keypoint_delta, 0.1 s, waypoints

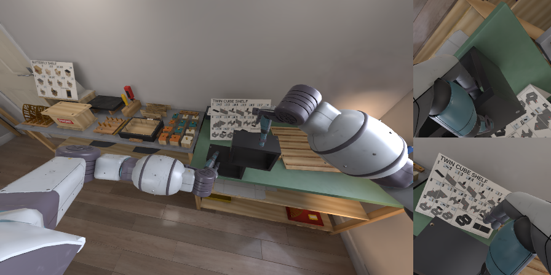R 240 414 453, -2 100 6, 20 -6 98, 119, tips 21 -14 152, 30 130 154, 6 130 154. L 55 620 467, 40 1 92, 0 -100 1, 10, tips 22 -36 155, 29 -66 154, 7 -67 153. Base. Camera 757, 0 71 71, 100 0 0

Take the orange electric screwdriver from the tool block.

R500500501500499497500501498t500500500i500499500m500500500 L494501501499508499499488500t501481495i500511496m500505498 B500495500
